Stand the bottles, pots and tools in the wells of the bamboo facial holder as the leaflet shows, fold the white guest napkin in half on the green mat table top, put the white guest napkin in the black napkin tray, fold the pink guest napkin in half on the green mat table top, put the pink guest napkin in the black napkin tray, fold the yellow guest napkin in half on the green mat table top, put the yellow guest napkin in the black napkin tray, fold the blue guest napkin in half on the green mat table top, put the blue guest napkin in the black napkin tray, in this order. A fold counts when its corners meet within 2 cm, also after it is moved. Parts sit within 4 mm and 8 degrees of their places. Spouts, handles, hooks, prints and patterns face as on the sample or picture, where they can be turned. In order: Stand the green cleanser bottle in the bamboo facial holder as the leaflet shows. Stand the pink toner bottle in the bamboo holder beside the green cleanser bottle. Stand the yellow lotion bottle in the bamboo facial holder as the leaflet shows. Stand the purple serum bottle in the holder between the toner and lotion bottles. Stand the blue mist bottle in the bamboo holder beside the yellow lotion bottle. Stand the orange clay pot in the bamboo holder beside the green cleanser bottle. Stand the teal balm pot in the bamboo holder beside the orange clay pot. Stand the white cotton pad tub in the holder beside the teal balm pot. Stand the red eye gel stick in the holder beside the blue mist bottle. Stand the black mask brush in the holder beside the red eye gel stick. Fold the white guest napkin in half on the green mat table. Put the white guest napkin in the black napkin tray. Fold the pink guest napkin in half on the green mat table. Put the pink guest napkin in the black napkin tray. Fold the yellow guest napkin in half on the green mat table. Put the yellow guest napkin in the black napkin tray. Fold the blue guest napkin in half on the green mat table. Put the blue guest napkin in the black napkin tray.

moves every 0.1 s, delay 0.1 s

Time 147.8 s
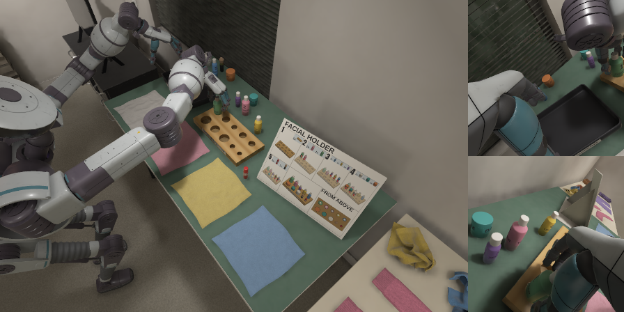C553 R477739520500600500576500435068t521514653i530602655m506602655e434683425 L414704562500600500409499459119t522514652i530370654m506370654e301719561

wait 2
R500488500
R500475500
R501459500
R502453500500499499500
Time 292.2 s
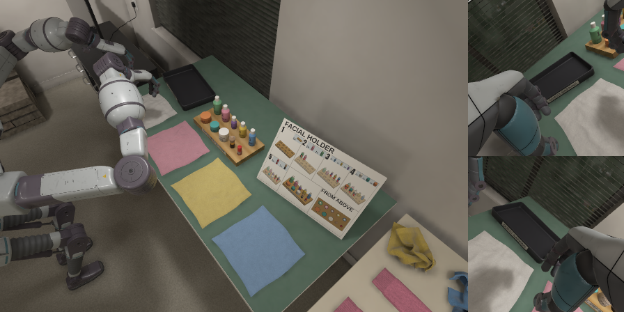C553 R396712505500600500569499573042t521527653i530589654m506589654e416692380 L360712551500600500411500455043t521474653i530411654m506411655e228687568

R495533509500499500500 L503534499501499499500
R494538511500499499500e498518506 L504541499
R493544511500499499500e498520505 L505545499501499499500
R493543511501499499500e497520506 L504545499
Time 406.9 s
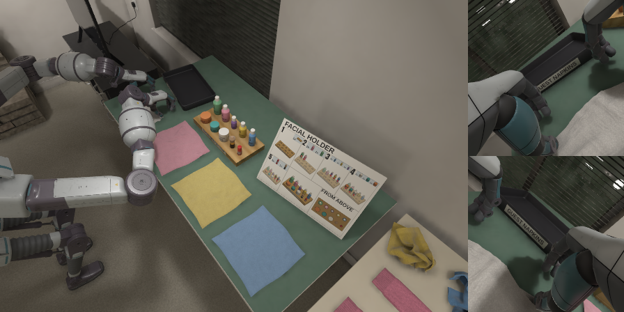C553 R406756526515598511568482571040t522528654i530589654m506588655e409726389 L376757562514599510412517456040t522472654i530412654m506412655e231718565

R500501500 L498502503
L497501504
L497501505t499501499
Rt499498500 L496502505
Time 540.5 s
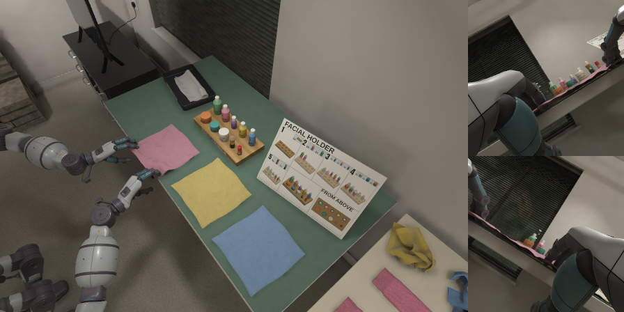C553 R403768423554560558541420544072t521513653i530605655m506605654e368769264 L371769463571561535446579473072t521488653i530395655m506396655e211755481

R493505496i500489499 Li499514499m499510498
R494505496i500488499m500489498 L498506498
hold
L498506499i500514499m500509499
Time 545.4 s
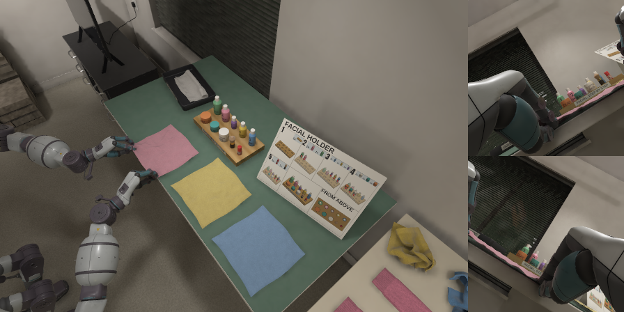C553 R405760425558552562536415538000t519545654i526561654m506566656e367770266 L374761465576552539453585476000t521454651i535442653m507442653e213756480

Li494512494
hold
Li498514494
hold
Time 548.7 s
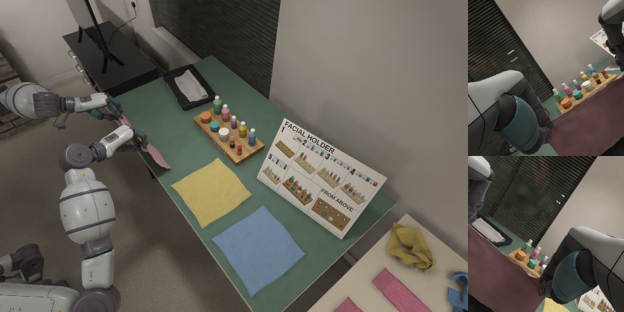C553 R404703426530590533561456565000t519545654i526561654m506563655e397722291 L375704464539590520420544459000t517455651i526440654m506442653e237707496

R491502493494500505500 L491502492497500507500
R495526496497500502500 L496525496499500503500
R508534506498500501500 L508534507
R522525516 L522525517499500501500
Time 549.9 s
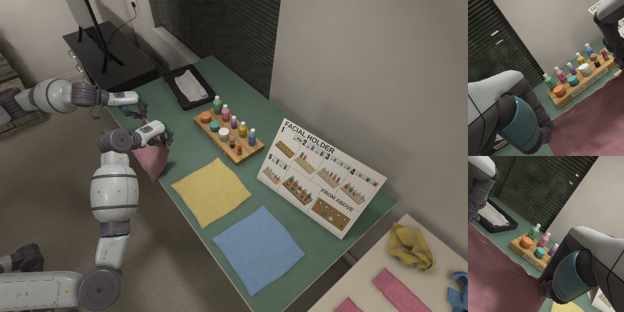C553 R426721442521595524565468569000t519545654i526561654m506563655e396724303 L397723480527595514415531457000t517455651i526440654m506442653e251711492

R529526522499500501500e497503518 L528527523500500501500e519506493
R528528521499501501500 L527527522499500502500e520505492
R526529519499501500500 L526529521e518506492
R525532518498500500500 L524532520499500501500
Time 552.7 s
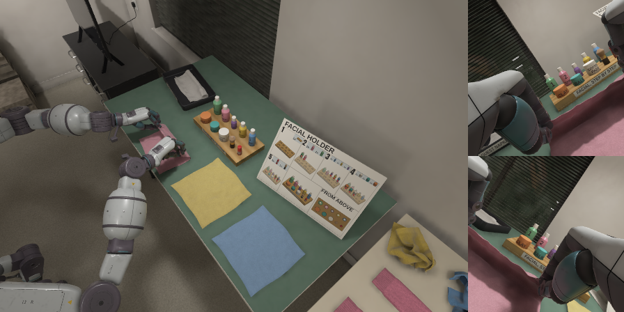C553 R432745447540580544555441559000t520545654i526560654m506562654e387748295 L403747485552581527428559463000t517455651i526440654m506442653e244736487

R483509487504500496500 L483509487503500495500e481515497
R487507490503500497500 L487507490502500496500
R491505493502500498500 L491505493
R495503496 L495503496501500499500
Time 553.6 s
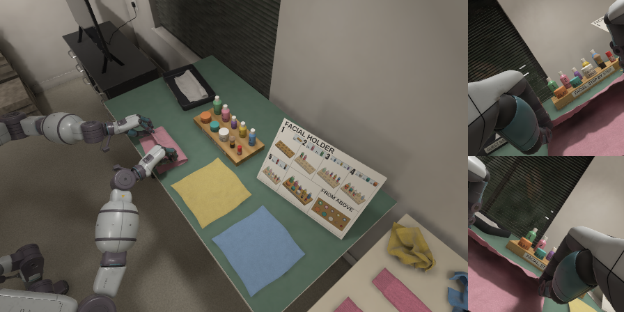C553 R426748442544576547552435555000t520546654i526560654m506562654e383754289 L397750481557577529432564465000t517455651i526440654m506442653e237741486

R493504497502501498500 L496504500501501498500
R488507496503502497500e493512495 L494507500502502497500
R486508495503502497500 L493508500502502496500
R484509494503503496500 L492509500502503495500
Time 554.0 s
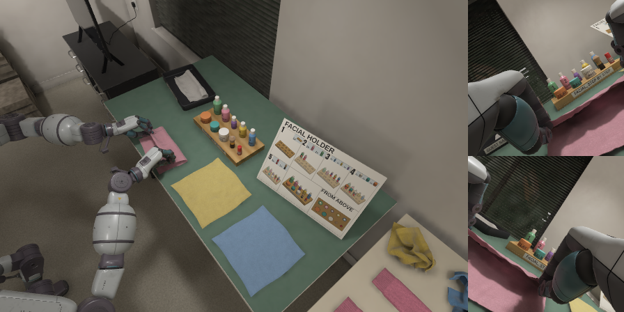C553 R422750441548573549551432552000t520546654i526560654m506561654e381758287 L395752481561574529433567468000t517455651i526440654m506442653e233744486

R484509494504503496500 L492508500502503495500
R485509495504502496500 L492508499503503495500
R487508496503502497500 L493508499502502496500
R490506497502502498500 L494507500502502497500
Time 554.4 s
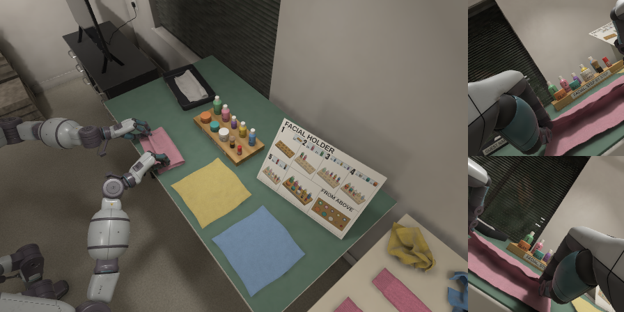C553 R416754439553568551549427547000t519546654i526560654m506561654e375766285 L392755480566569529437573473000t517455651i526440654m506442653e227749484

R492504498502501498500 L496505501501501498500
R496502498
L500501500500500499500
hold
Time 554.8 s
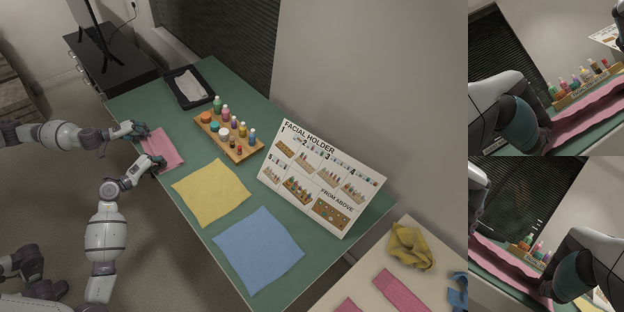C553 R414754438555566551548425545000t519546654i526560654m506561654e373768285 L391756480568567529438574474000t517455651i526440654m506442653e225750483

hold
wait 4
Rt504521493i503490496m500499498 Lt506487496i502509496m500499499
Rt503504497i503505500m500510500 Lt505499500i503493501m500487501
Rt502491499i503519501m500519501 Lt504508502i502481502m500482502
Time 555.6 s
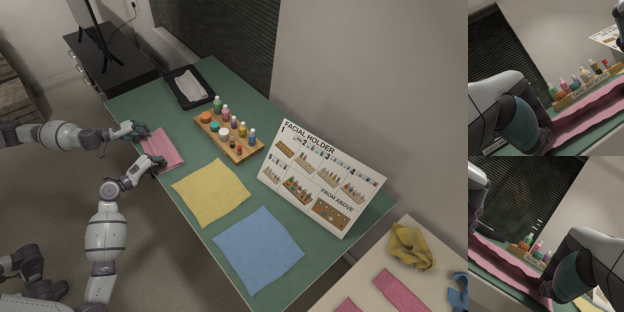C553 R414755438555566551549425545000t520546654i528561654m506562654e373768285 L391756480568567529438574474000t517456651i527441653m506441653e225751483

Rt501487500i501520501m500517501 Lt504510502i502478502m500484501
Rt501486501i501519500m500512501 Lt503510502i502480500m500486501
Rt500494500i500508500 Lt501505501i501491499
Rt500496500i500501500m500501500 Lm500496500
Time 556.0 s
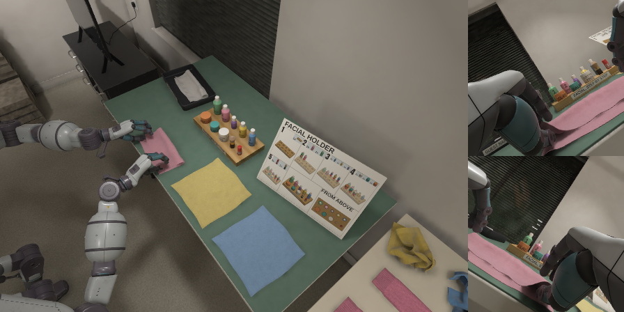C553 R414754438555566551548425545022t521538653i530580655m506580655e373768285 L391756481568567529438574474020t521462653i530421655m506423654e225750483

Rt500496500 Lt500505500m500499500
Rt500496501
Rt500495501 Lt500506500
hold
R500500500 L500500500t501506501
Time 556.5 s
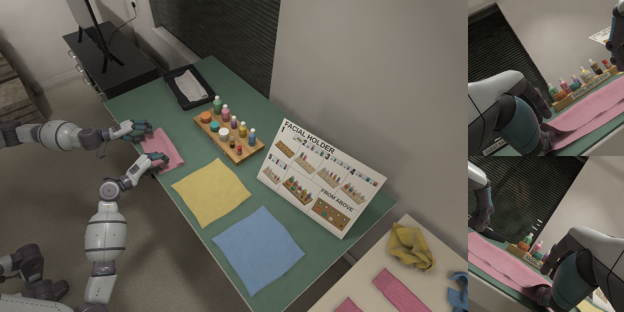C553 R414754438555566551548425545025t522537653i530581655m506581655e373768285 L391756481568567529438574474025t521464652i530418655m506419654e225750483

R501499501t500494502 L500499500t501506502
R501498501 L500498500
R501498501 L501498500
R501498500 L501498500e501495503
R501497500t500496500 L501498501
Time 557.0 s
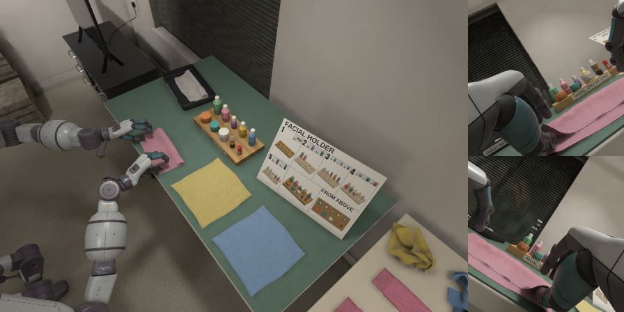C553 R415754438555566551549425545027t521534654i530581655m506581655e374768285 L391755481568567529438574474028t522466653i530418655m506419654e225750483

R501497500 L501497501
R500497501t499498500 L501497500
R500498501t500502500 L501497500t499499500
Rt500504500 Lt499497499
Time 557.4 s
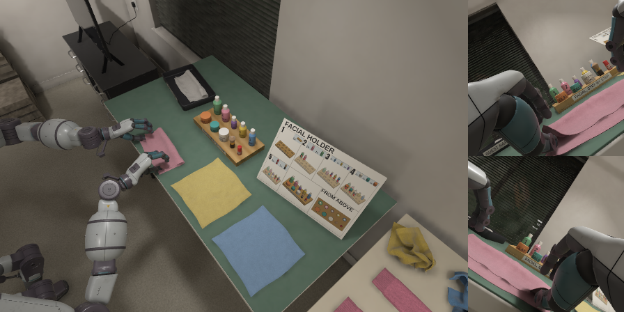C553 R415753438555566551549425545031t521531654i530581655m506581655e374768286 L392754481568567529438574474030t522469654i530418655m506419654e226749484

Rt500504499
Lt500497499
Lt500499500
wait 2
R497499497 L495500497
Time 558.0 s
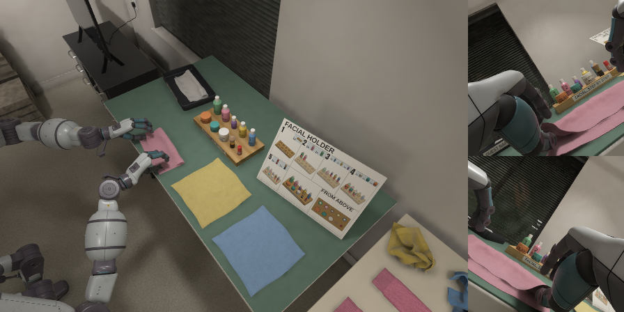C553 R415752439555566551549425545026t521535653i530581655m506581655e374767286 L392754481568567529438574474027t521466653i530418655m506419654e226748484

R493499493e500498494 L489499493
R488499489e500498490 L483499489500499500500
R484498487 L480498487
R483499487500499500500 L478500486
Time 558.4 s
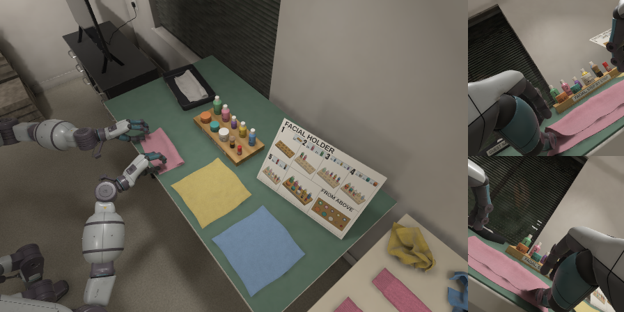C553 R411752435555566551548425545026t521535653i530581655m506581655e374767283 L387753478568567529439574473027t521466653i530418655m506419654e223749484

R484498487 L478498486500499500500
R485496487498498502500 L479496485499498502500e487494503
R486493487496498504500 L481493486498498504500
R488489489495497505500 L484489487497497507500
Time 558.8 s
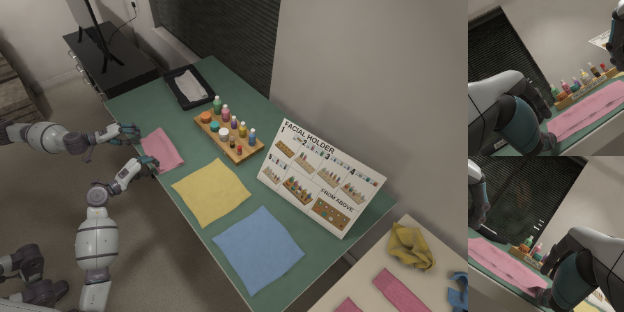C553 R404750429552569551549427548026t521535653i530581655m506581655e374766277 L377751471566569530438573471027t521466653i530418655m506419654e215747485

R490489491494497506500 L487490489496497508500
R494490494494497505500e514481497 L490490491497497507500
R496493496495498504500 L493493494497498506500
R498496498 L496496496
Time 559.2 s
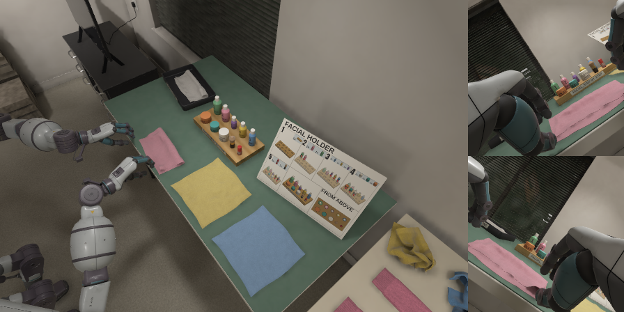C553 R401747426545575548552434555026t521535653i530581655m506581655e378760276 L372748468558576529432565466027t521466653i530418655m506419654e216743487

hold
hold
hold
hold
R502501501499500502500t500496500i500503500m500504500 L502501501500500501500t500503500i500497500m500496500
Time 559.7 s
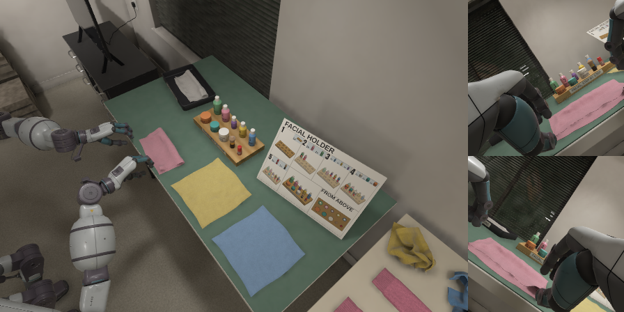C553 R400746426545576547552435555026t521535653i530581655m506581655e379759276 L371748467557577529432564465027t521466653i530418655m506419654e217742488

R503503502498500503500t500493500i500507500m500507500 L504502502499500503500t500507500i500493500m500493500
R504505504496500504500t500490500i500510500m500510500 L507504503498500504500t500510500i500490500m500490500
R505507505495500504500t500489500i500511500m500511500 L508505504497500505500t500511500i500489500m500489500
R506506506495500505500t500489500i500511500m500511500 L509506504497500505500t500512500i500489500m500489500
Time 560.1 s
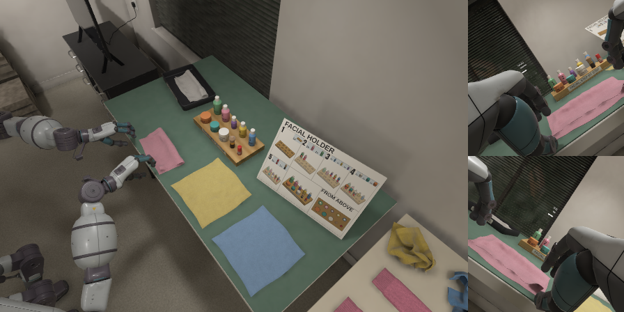C553 R402748428541580544555440558046t521525653i530591655m506591655e380758279 L374749468553580527428560464046t521475653i530409655m506409654e220741488

R505506505495500505500t500488500i500511500m500511500 L509506504497500506500t500512500i500489500m500489500
R504507504495500505500t500488500i500511500m500511500 L508506503497500506500t500512500i500489500m500489500e512492503
R504507504495500504500i500508500m500508500 L508506504497500506500i500492500m500492500
R504507503 L506507503498500504500
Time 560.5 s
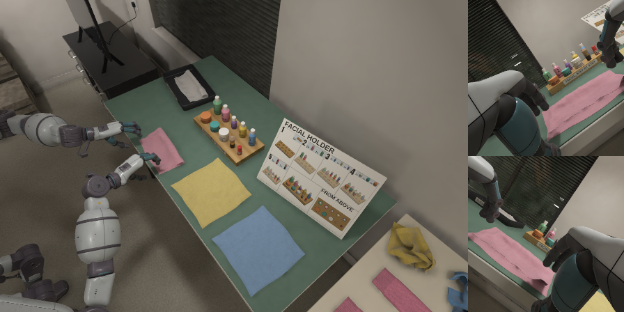C553 R403751429535586538559448562072t521512653i530604655m506604655e382756282 L377752470546585524424552462073t521489653i530395655m506395654e225739489

R503509503 L506507503498500502500
R502510502 L504509503499500501500
R502509502e499501498 L504509502
R502509501 L503511502
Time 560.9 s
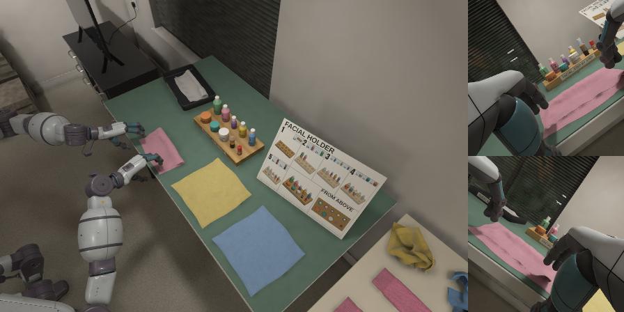C553 R404755430534586537559449563075t521510653i530606655m506606655e381757282 L379756471544587523423550461076t521490653i530394655m506394654e226739488

R502509501 L503510502
R501510501 L502511502
R501509501 L501510501
R501509501 L500510500
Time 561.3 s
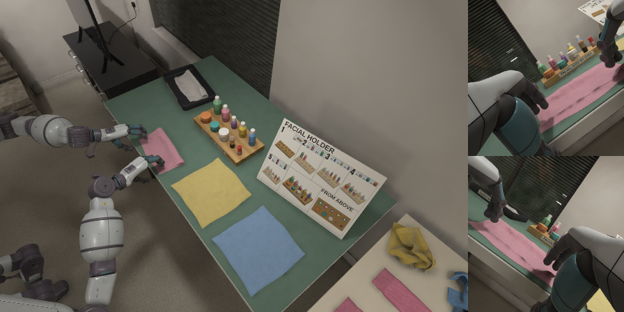C553 R405759431534586537559449563075t521510653i530606655m506606655e380758282 L380760471544587523423550461076t521490653i530394655m506394654e226742487

R501510501 L500510500
R500509500 L500510501e499502499
R500508500 L500509501e499501500
R500506500 L500506500
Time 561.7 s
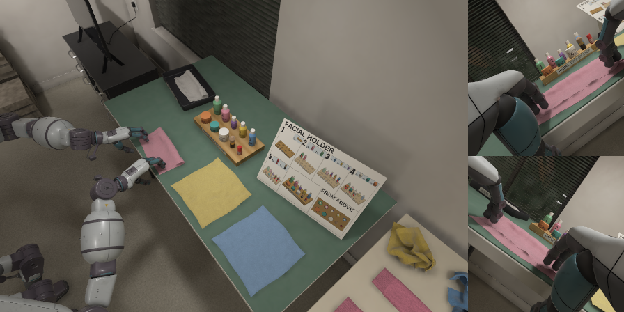C553 R405762431535586537559449563075t521510653i530606655m506606655e379759282 L380764472544587523423550461076t521490653i530394655m506394654e226743487

R500505500 L500505499
hold
hold
hold
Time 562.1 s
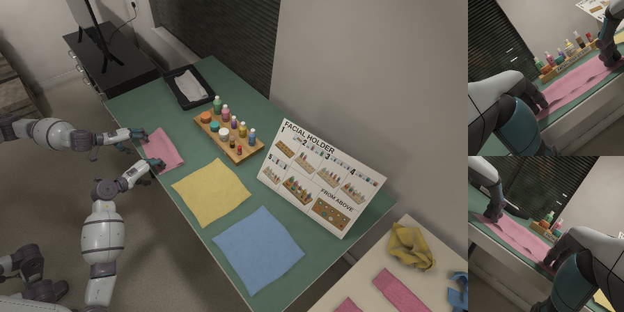C553 R405764431535586537559449563075t521510653i530606655m506606655e379760281 L380765471544587523423550461076t521490653i530394655m506394654e226744487

hold
hold
R500501500 L500501500
L500502500
R500502500 L500503500
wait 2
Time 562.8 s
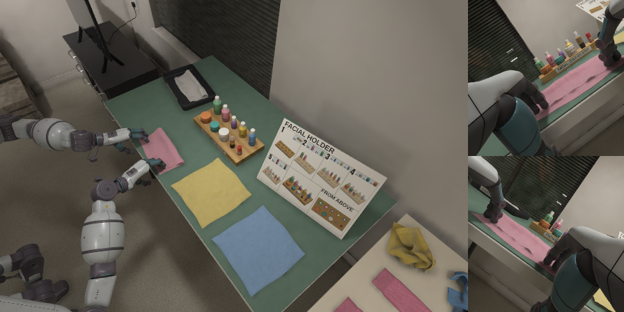C553 R405764431535586537559449563076t521510653i530606655m506606655e379761281 L380765471545586523423550461076t521490653i530394655m506393654e225744487

Ri500500499
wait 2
R501501499 L500502501
R501502497 L499502501
R501502496 L497502501
R501501495 L497502502
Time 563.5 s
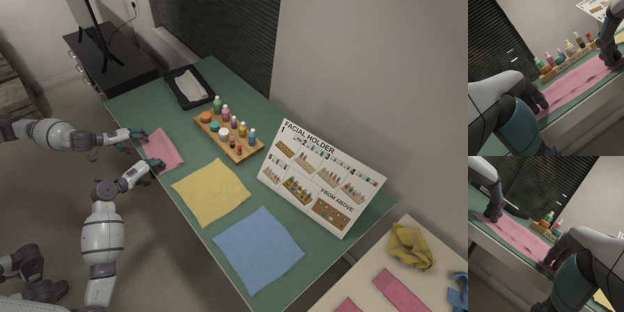C553 R405764430535586537559449563077t521510653i530606654m506608655e379760280 L379766471545586523423550461077t521490653i530393655m506393654e225744487

R501501495i500500501 L497502502
R500501496m499498499 L497502502m499502501
R500502497i500499501m499497499 L497502501i500501500
Li499502500m499503500
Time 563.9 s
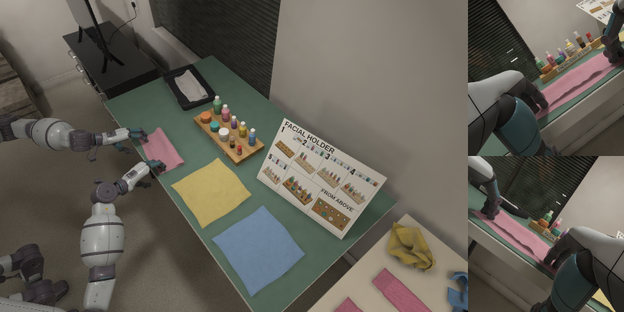C553 R405764428535586537559449563077t521510653i530607655m506607654e378760278 L378766472545586523423550461077t521490653i530393655m506392655e224744487

hold
Rm500497500 Lm500503499
Ri500497500
R501499500 L499500501
R501494500m500497500 L499495500i500502500m500503500
R500489500m500497500 L500490500
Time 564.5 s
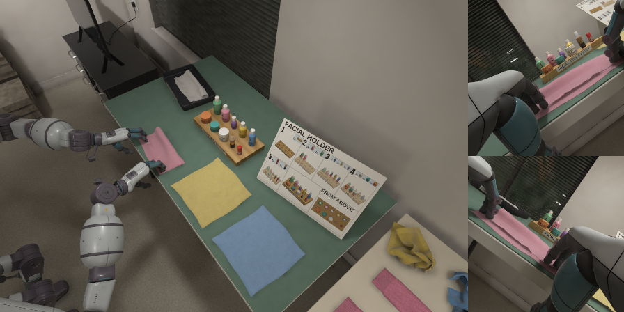C553 R405764428535586537559449563077t521510653i530607655m506607654e379760278 L378765472545586523423550461076t521490653i529394655m505394654e223743487

R500486500m500499500 L501486500i501500500m501500500
R500487500i500501499m500501500 L500487500m500498500
R500489500m500502500 L500489500i500499500
R500493500i500501500 L500493500i500499500
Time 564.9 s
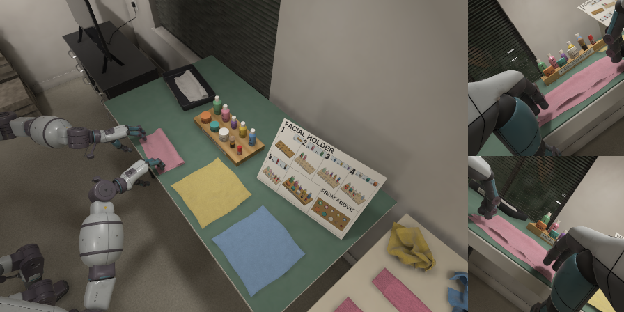C553 R405759428535586537559449563075t521510653i530605655m506604654e380759279 L378761472544587523423550461075t521490653i530395655m506395654e224742488

R500497500
hold
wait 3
R502503504 L503503500
R503507508 L505507500
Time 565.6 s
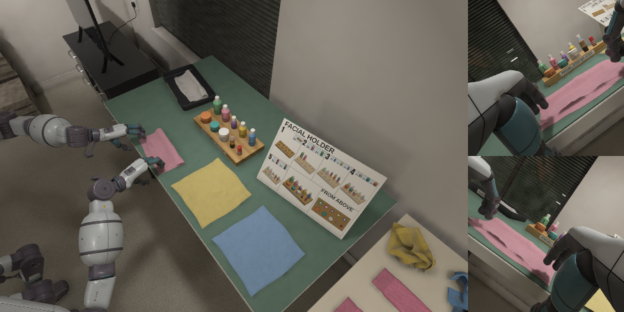C553 R405758428535586537559449563076t521510653i530606655m506606654e380758280 L378759472544587523423550461076t521490653i530394655m506394654e225741488

R503511507e499501504 L504511500e502502499
R501512503 L502512500
R500511500 L500511500
R499511499 L500511499
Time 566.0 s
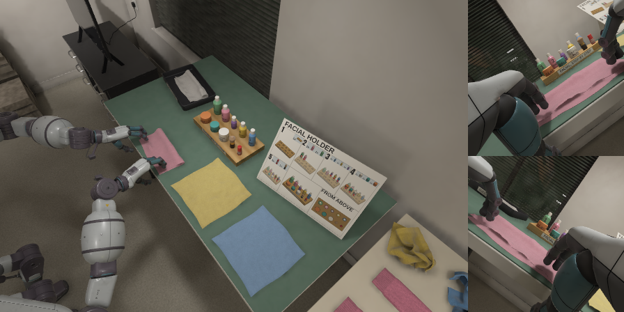C553 R406762430535586537559449563076t521510653i530606655m506606654e379759281 L379763472544587523423550461076t521490653i530394655m506394654e225743487

R500508500 L500508500
R501506500 L500505500
L500504500
Rm500500501
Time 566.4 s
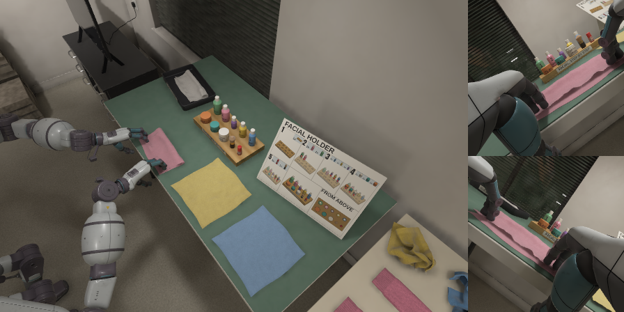C553 R406764430535586537559449562077t521510653i530606655m506607654e378760280 L379765472545586523423550461077t521490653i530394655m505393654e225744486

R501503501499500501500
Rm500499501 Lm501501500
hold
R501504500 L500504501
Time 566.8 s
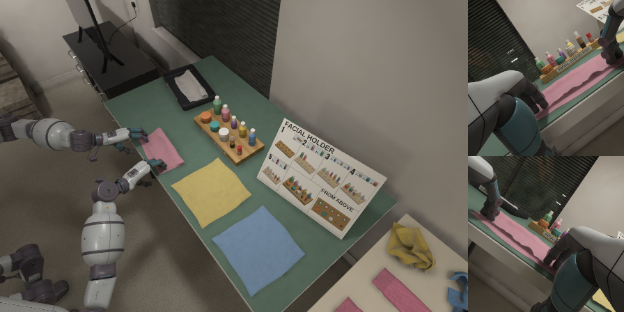C553 R406764430535586537559449563077t521510653i530606655m506607655e379760280 L379765472545586523423551461077t521490653i530394655m506393654e225744486

R501505500 L500505501
R501507501 L501507500m500502501
R501507501i499499499m500498500 L501507500
R501507501 L501508500
R501508501 L501508501
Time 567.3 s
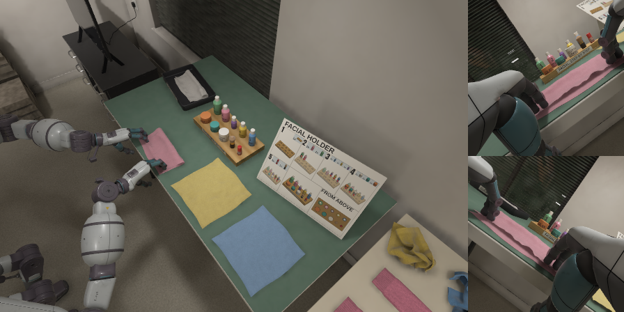C553 R406764430536586538559448562077t521510653i530607654m506608654e378761280 L379766472546586524423551461078t521490653i530393655m506392654e224745486

R501508501i500499500m500497500 L501508501i500502500m500504501
hold
Ri500498501m501496501 L502508501498501502500
Rm501495501 Lm500505500
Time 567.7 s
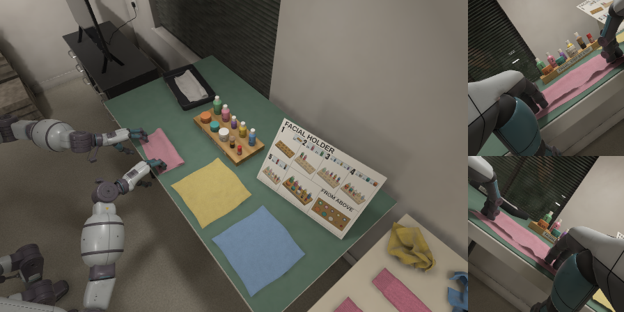C553 R406764430536585538558448562078t521510653i529607654m505608654e378761280 L379766472546585524424552461078t521490653i530393655m506392655e224745486

Li500502500
Rm501494500 L501508501
R500509500 L499509499i500502500m501505500
R497509498i500498500 L496509497m501506500
